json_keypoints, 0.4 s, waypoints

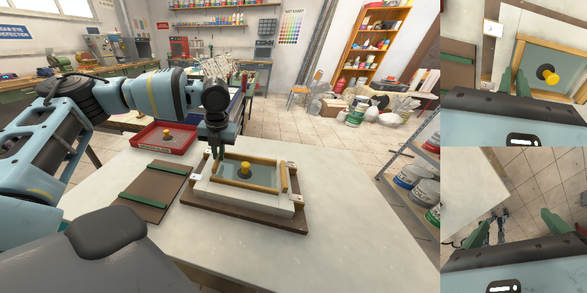R 429 -350 197, 0 0 -100, 0 -100 0, 110. L 507 275 105, 8 2 -100, 35 -94 1, 12. Base. Camera 195 50 422, 66 46 -59, 57 -82 0
{"right": {"points": [428.7, -349.7, 316.7, 428.9, -284.7, 196.7, 428.7, -414.7, 196.7]}, "left": {"points": [497.8, 273.0, 224.6, 512.6, 260.5, 105.1, 501.6, 290.3, 104.8]}, "base": [0.0, 0.0, 0.000]}

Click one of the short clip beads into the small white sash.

{"right": {"points": [428.5, -349.6, 316.8, 428.6, -284.6, 196.8, 428.5, -414.6, 196.8]}, "left": {"points": [496.0, 271.9, 216.1, 508.8, 264.7, 96.6, 501.8, 283.4, 96.4]}, "base": [0.3, 0.3, 0.000]}
